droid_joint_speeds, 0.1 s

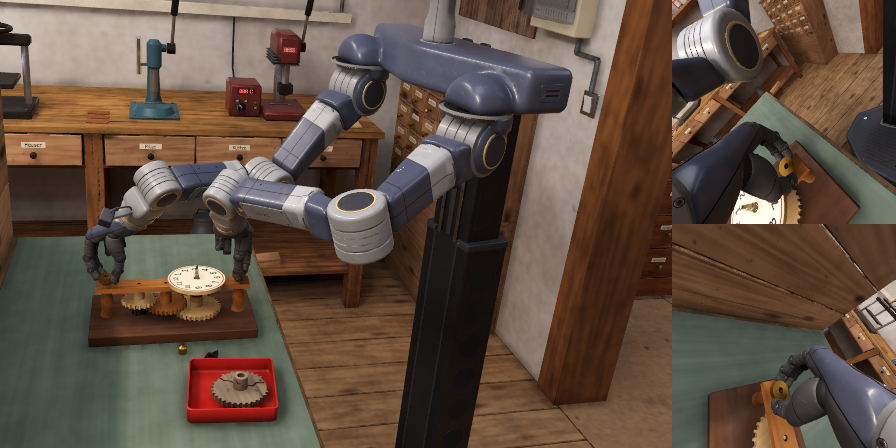R joints -14 55 -17 45 -22 -90 76, 655 -107 122, 0 0 -100, 60 -80 0, 21, tips 15 28 124, 24 66 125, 6 64 125, -10 43 56, -22 42 51. L joints 18 73 -95 79 107 -62 -65, 404 -52 122, 0 -1 -100, 46 89 0, 21, tips 16 -29 124, 24 -65 125, 7 -66 125, -10 -43 56, -22 -42 51. Torso joints 694. Base. Camera 870 1187 777, -44 -81 -38, -89 45 9

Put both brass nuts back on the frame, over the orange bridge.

[0.33, -0.45, -0.13, 0.85, 0.33, 0.44, -1.26, 0.74, -0.002, -0.017, 0.002, 0.000, 0.022, 0.001, -0.005, 0.015, 0.001, 0.000, 0.000, 0.000, 0.000, 0.000, 0.000, 0.37, 0.21, -0.39, 0.67, -0.43, 1.00, 1.57, 0.74, 0.004, 0.016, 0.004, 0.000, -0.023, 0.002, 0.000, -0.022, 0.002, 0.000, 0.000, 0.000, 0.000, 0.000, 0.000, -0.010, 0.000, 0.000, 0.00]
